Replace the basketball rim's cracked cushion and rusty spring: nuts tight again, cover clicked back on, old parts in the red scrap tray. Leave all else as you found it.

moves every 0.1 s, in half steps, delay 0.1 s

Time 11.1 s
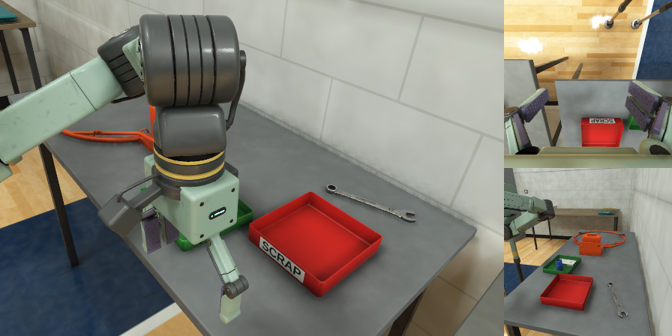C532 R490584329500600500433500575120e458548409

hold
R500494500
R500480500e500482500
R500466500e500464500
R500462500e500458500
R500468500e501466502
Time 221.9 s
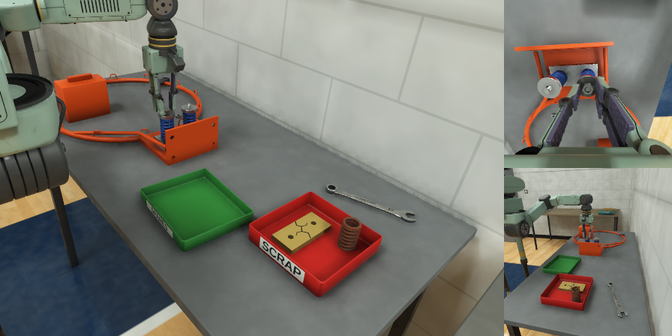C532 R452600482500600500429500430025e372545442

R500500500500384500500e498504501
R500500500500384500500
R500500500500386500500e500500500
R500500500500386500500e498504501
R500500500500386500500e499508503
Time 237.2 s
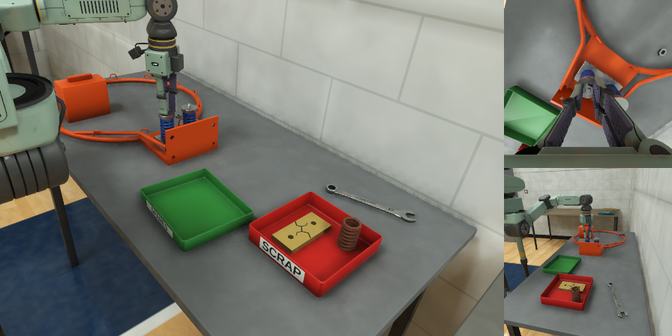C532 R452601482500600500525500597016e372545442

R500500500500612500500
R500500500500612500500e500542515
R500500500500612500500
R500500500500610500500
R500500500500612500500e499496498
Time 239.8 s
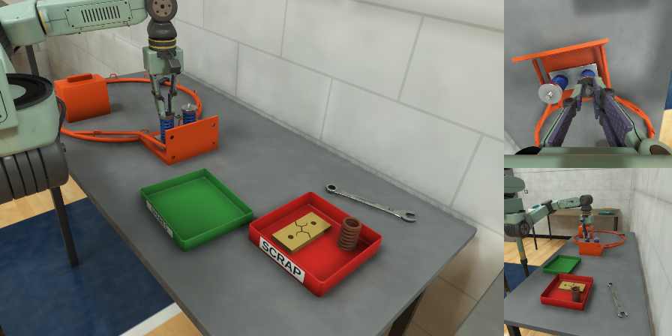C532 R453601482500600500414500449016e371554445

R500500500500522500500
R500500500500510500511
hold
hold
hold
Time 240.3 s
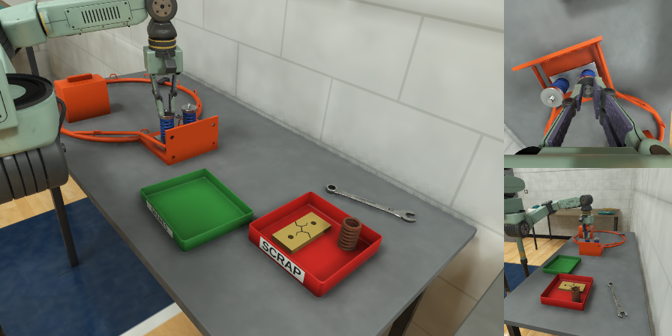C532 R453601482500600500408500460020e371555446

hold
hold
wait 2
R500484500
R500468500500494500503
R500466504500464500500
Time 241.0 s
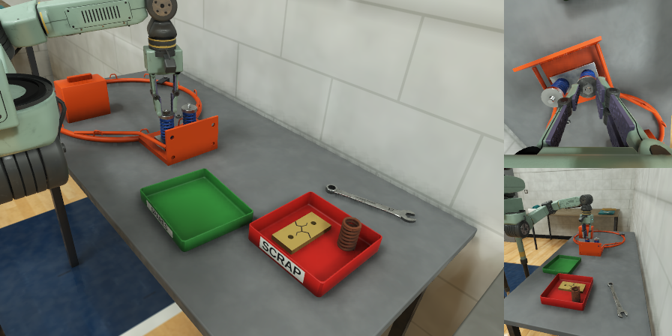C532 R453599482500600500408500461027e372555446

R500470511500430500500
R500482524500414500500
R500496535500410500500
R498508540500412500500
R500514546500410500500
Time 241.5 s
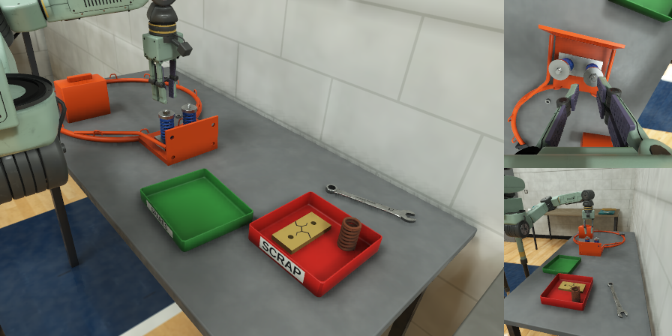C532 R452593487500600500447500415030e374547445

R500516546500410500500
R500516546502410499500
R498518546503408501500
R498520545503410501500
R498522545502410499500
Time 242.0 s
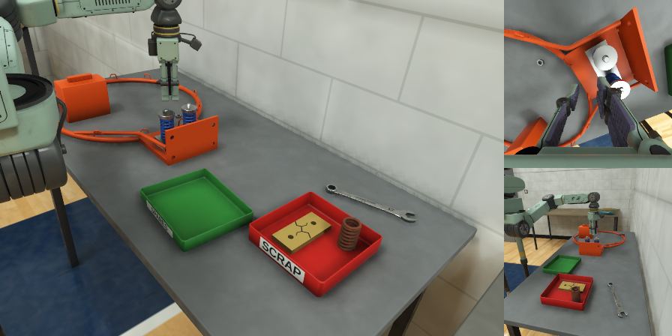C532 R452598500500600500530500405030e380544447

R499524544502410499500e518516516
R499524542500412500500e518528521
R500526541500410500500e521520517
R500526539501412502500
R499526542503410501500
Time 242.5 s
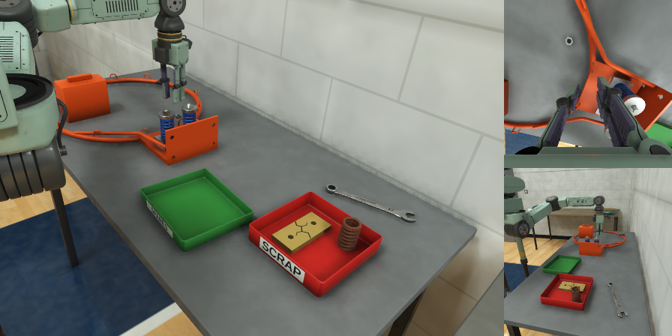C532 R452604512500600499592500461030e385547451

R499526542502412499500
R498528540502410499500
R500526539502410499500
R500526541500410500500
R499526542500410500500
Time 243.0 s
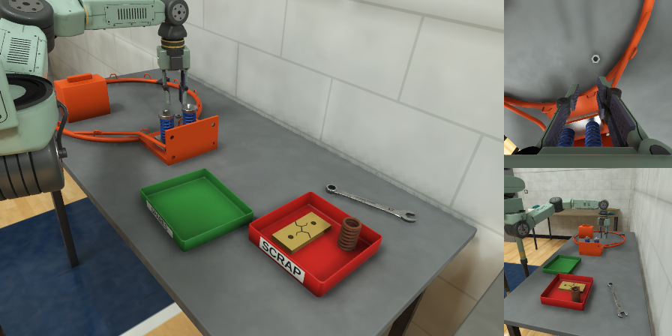C532 R451612523500600500589500545030e393549455

R500526539501414502500
R500522535503426501500
R500516526502444499500
R499508513500468500500
hold
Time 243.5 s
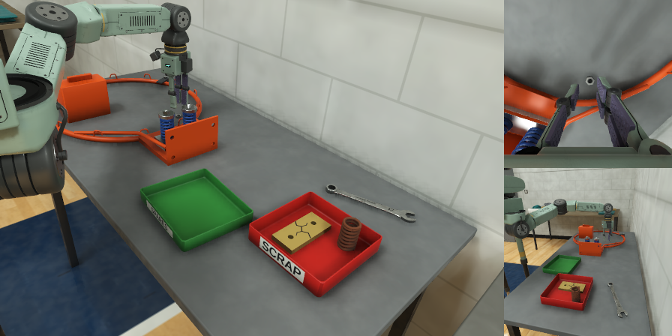C532 R451618533500600500536500593030e401553458

hold
hold
R500512500502526499500
R500526500502552499500
R501530502502556499500
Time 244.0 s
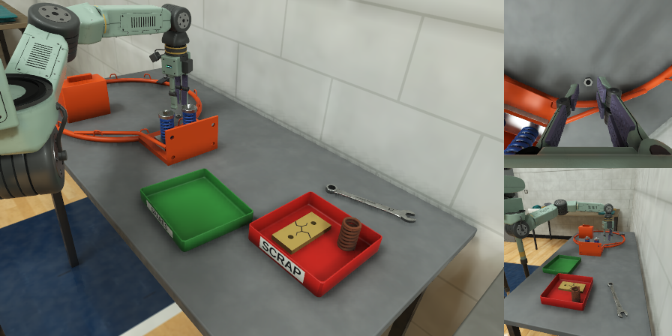C532 R451619534500600500539500592030e401554459

R501526502500550500500
R500524500500530500500
R502526499
R500518500500502500500
R500508500500500500481
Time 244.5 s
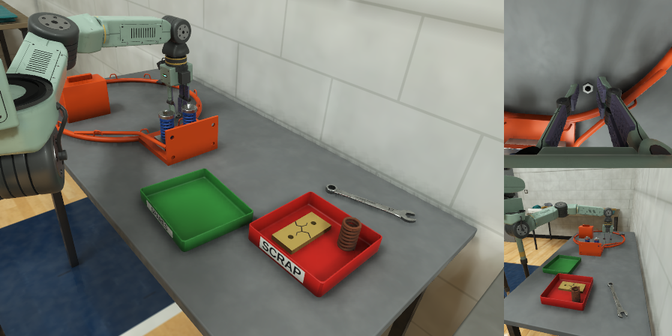C532 R451627534500600500568500573030e400559459

hold
hold
hold
hold
hold
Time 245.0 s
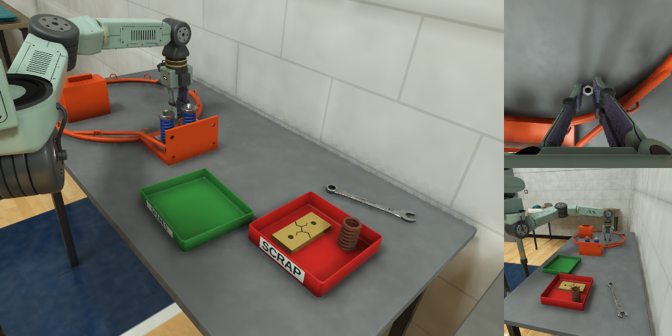C532 R451628534500600500568500573017e400559459

hold
R500500500500500500493
R500500500500500500504
hold
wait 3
R500470500
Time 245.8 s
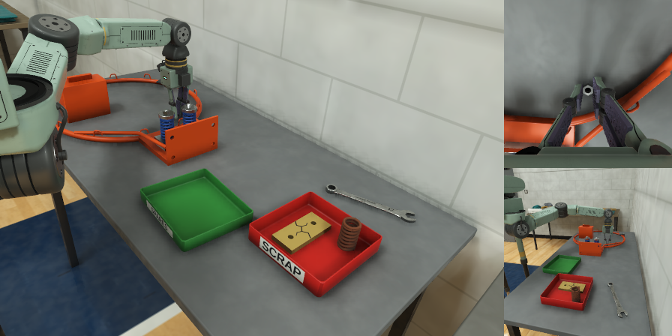C532 R451628534500600500568500573016e400559459

R500438500
R500420500
R502416495500498500500
R508424477500486500500
R515434454500472500500
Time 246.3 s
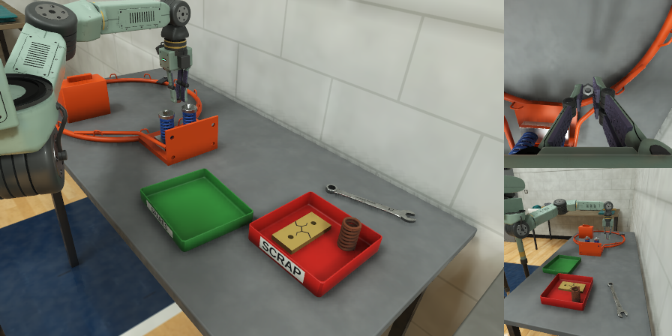C532 R451612534501600501568499573016e401552458

R524448431498466501500e469464479
R529462416498466501500e462482484
R532468408498464501500e461492484
R532468408497464499500e467500488
R532468408497464499500e471500489
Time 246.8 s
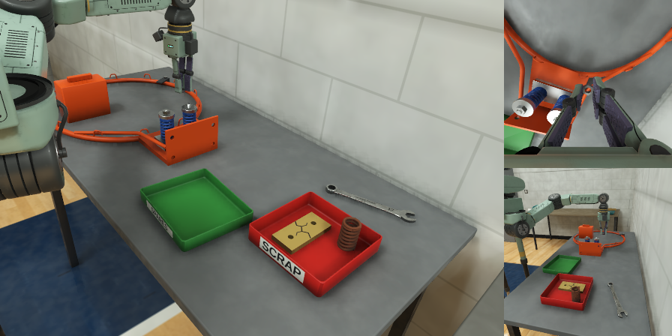C532 R458599515500600501543499590016e392543452

R531474410497466499500e479488487
R523496431497468499500
R514518457498472501500
R509524481498484501500
R504514494
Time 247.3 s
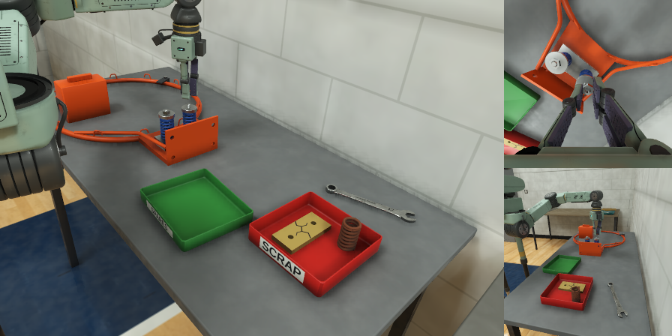C532 R465595495500600501514499599016e387541449

R500506500
hold
hold
hold
R500502500499498498500
hold
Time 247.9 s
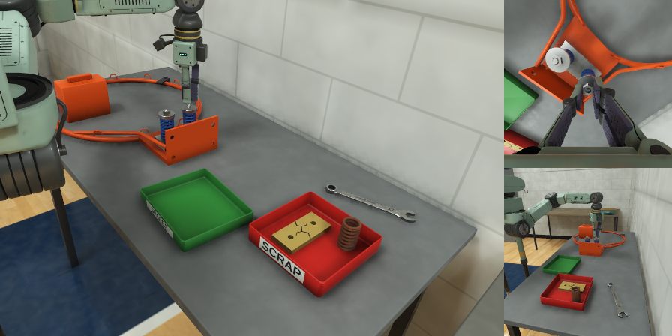C532 R466597494500600501512500599016e387541449

R500506500
R500508500
R500510500
R500512500
R500510500
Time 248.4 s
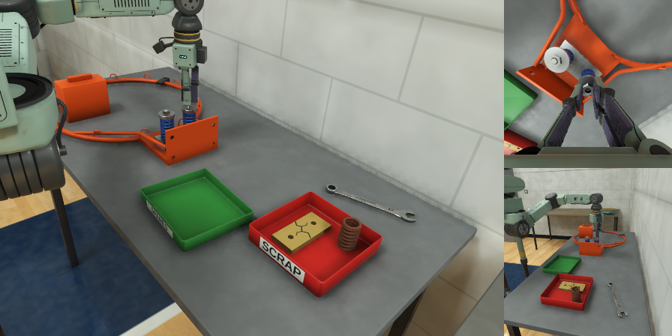C532 R466599494500600500511500599016e387542450

R500500500
hold
hold
hold
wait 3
R500500500500508500500
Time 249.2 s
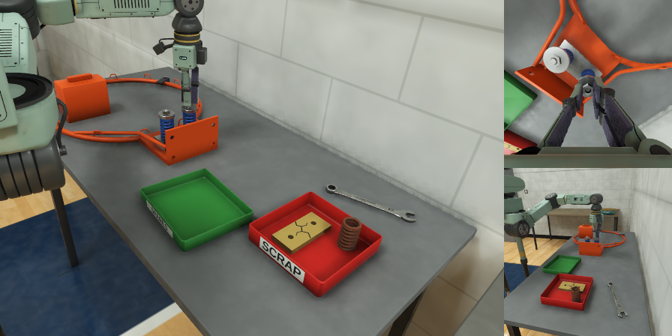C532 R466599494500600500511500599016e387542450

R500500500500546500500
R502500499500586500500
R502500499500604500500
R502500499500606500500
R501500497500608500500
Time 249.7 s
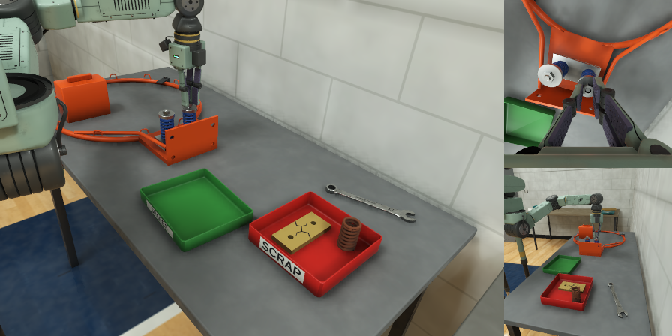C532 R466599494500600500561500580016e386546451

R501500497500608500500
R499500498500610500500
R499500498500610500500
R499500498500610500500
R499500498500606500500
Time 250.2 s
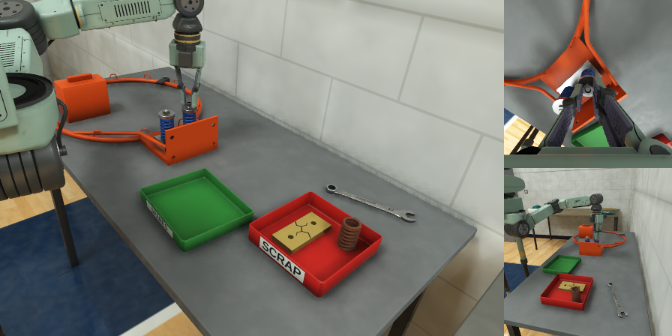C532 R466599494500600500599500488016e386552453

R499500498500608500500e502508504
R499500498498608501500e502496499
R499500498498608501500
R499500498500606500500
R499500498500608500500e499494498
